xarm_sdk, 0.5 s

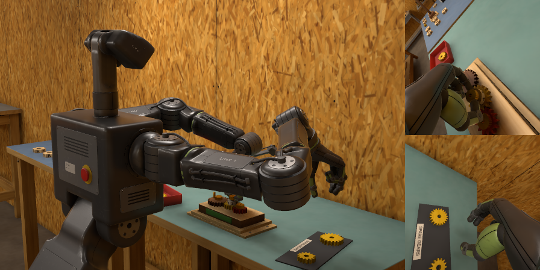R 427 -396 1039, 4 -2 -100, 94 -35 4, 42, tips 16 19 124, 24 75 125, 7 75 125, -10 40 66, -21 39 60. L 439 -51 927, -2 0 -100, -25 -97 1, 10, tips 18 -29 106, 18 -64 108, 7 -44 70, -10 -40 61, -21 -39 55. Base. Camera -696 -1158 1453, 66 72 -20, 74 -67 0
right.set_servo_cartesian([426.6, -396.1, 1039.5, 177.5, 0.0, 69.7])
right.set_gripper_position(368)
right.move_thumb(15.5, 18.6, 124.3)
right.move_index(24.0, 74.9, 125.2)
right.move_middle(6.8, 75.5, 125.4)
right.move_ring(-9.7, 39.9, 65.9)
right.move_little(-21.4, 39.0, 59.5)
left.set_servo_cartesian([438.7, -50.7, 926.6, 179.5, 1.1, -14.2])
left.set_gripper_position(88)
left.move_thumb(18.1, -28.7, 106.2)
left.move_index(17.6, -63.7, 108.0)
left.move_middle(6.7, -43.6, 69.7)
left.move_ring(-9.8, -40.0, 61.3)
left.move_little(-20.6, -39.3, 55.3)
base.move(0.0, 0.0, 0.0)

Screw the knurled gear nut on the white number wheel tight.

right.set_servo_cartesian([426.2, -395.5, 1039.7, 177.5, 0.0, 69.7])
right.set_gripper_position(371)
right.move_thumb(15.5, 18.7, 124.3)
right.move_index(24.1, 74.5, 125.2)
right.move_middle(6.7, 76.2, 125.5)
right.move_little(-21.3, 39.0, 58.9)
left.set_servo_cartesian([440.0, -48.9, 926.1, 179.2, 0.2, -80.0])
left.set_gripper_position(0)
left.move_thumb(17.6, -35.6, 103.8)
left.move_index(19.6, -54.6, 104.2)
left.move_middle(6.7, -43.6, 64.4)
left.move_ring(-9.7, -41.0, 57.0)
left.move_little(-20.6, -39.3, 52.7)
